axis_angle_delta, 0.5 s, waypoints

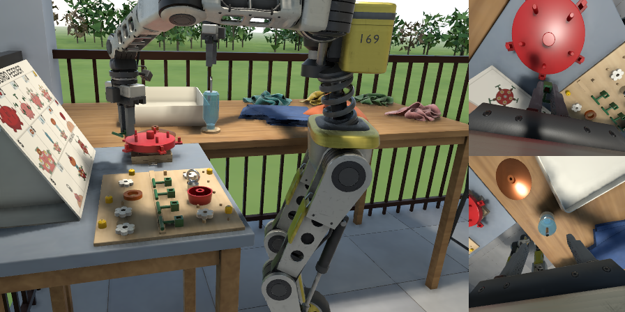R 368 -258 1047, 0 0 -100, 0 -100 0, 76. L 525 133 900, 0 0 -100, -81 58 0, 15. Base. Camera 157 1058 1163, 9 -94 -32, -99 -10 3

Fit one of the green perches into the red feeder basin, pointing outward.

right position: 0.0 0.0 0.0; rotation: 0.39 0.91 -0.16 0.1
left position: 1.0 -0.6 -1.8; rotation: 0.06 -0.20 0.98 2.7; gripper: 0.0
base: 0.0 0.0 0.0
